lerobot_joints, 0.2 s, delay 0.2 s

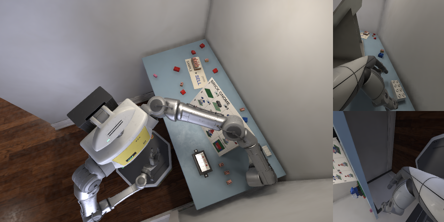R joints 6 36 -74 108 -76 33 -125, 141 91 719, -55 76 34, 21 52 -83, 26, tips 14 21 134, 16 81 135, 7 47 80, -11 44 71. L joints 86 44 -120 52 -105 95 17, 689 514 820, 39 70 -60, 87 -48 0, 55, tips 11 -2 134, 16 -101 136, 7 -47 80, -11 -44 71. Torso joints 622. Base. Camera 415 -5 1959, -30 27 -91, 75 66 -5
{"right_j1.pos": 6.0, "right_j2.pos": 36.4, "right_j3.pos": -74.0, "right_j4.pos": 108.2, "right_j5.pos": -75.6, "right_j6.pos": 33.4, "right_j7.pos": -124.9, "right_grip.pos": 25, "right_thumb_x.pos": 13.8, "right_thumb_y.pos": 21.2, "right_thumb_z.pos": 133.9, "right_index_x.pos": 16.1, "right_index_y.pos": 80.6, "right_index_z.pos": 135.2, "right_middle_x.pos": 6.5, "right_middle_y.pos": 46.5, "right_middle_z.pos": 79.8, "right_ring_x.pos": -10.7, "right_ring_y.pos": 43.6, "right_ring_z.pos": 70.9, "left_j1.pos": 86.2, "left_j2.pos": 43.6, "left_j3.pos": -120.2, "left_j4.pos": 52.4, "left_j5.pos": -104.6, "left_j6.pos": 94.9, "left_j7.pos": 17.1, "left_grip.pos": 53, "left_thumb_x.pos": 10.6, "left_thumb_y.pos": -2.0, "left_thumb_z.pos": 133.9, "left_index_x.pos": 16.1, "left_index_y.pos": -100.7, "left_index_z.pos": 135.7, "left_middle_x.pos": 6.9, "left_middle_y.pos": -46.7, "left_middle_z.pos": 80.0, "left_ring_x.pos": -10.6, "left_ring_y.pos": -43.9, "left_ring_z.pos": 70.8, "t1.pos": 622.4, "forward.pos": 0.0, "left.pos": 0.0, "turn_left.pos": 0.0}

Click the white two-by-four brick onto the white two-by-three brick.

{"right_j1.pos": 6.1, "right_j2.pos": 36.4, "right_j3.pos": -74.0, "right_j4.pos": 108.2, "right_j5.pos": -75.6, "right_j6.pos": 33.4, "right_j7.pos": -124.9, "right_grip.pos": 25, "right_thumb_x.pos": 13.9, "right_thumb_y.pos": 21.4, "right_thumb_z.pos": 133.8, "right_index_x.pos": 16.0, "right_index_y.pos": 80.6, "right_index_z.pos": 135.2, "right_middle_x.pos": 6.5, "right_middle_y.pos": 46.7, "right_middle_z.pos": 80.0, "right_ring_x.pos": -10.8, "right_ring_y.pos": 43.6, "right_ring_z.pos": 70.6, "left_j1.pos": 85.6, "left_j2.pos": 43.2, "left_j3.pos": -120.2, "left_j4.pos": 50.9, "left_j5.pos": -104.8, "left_j6.pos": 94.1, "left_j7.pos": 16.1, "left_grip.pos": 54, "left_thumb_x.pos": 10.8, "left_thumb_y.pos": -2.4, "left_thumb_z.pos": 133.9, "left_index_x.pos": 16.2, "left_index_y.pos": -100.8, "left_index_z.pos": 135.7, "left_middle_x.pos": 6.9, "left_middle_y.pos": -46.7, "left_middle_z.pos": 80.2, "left_ring_x.pos": -10.7, "left_ring_y.pos": -44.0, "left_ring_z.pos": 70.2, "t1.pos": 622.3, "forward.pos": 0.0, "left.pos": 0.0, "turn_left.pos": 0.0}
